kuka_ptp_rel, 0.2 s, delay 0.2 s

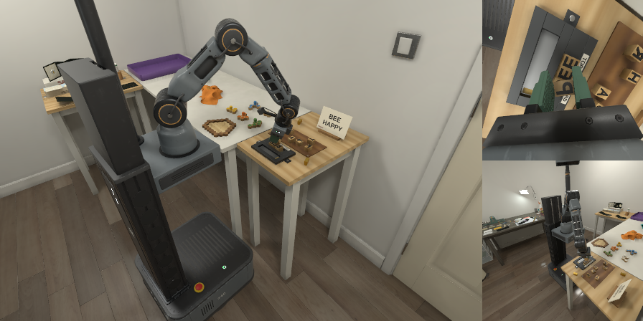R joints 32 41 107 30 48 4, 439 -152 73, 3 42 -90, 86 46 24, 29. Torso joints 513. Base. Camera -315 -840 702, 51 63 -59, 75 -66 -5

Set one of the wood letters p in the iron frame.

PTP_REL {A1 1.53, A2 1.43, A3 1.25, A4 3.66, A5 3.18, A6 6.73}
GRIP(0.0)
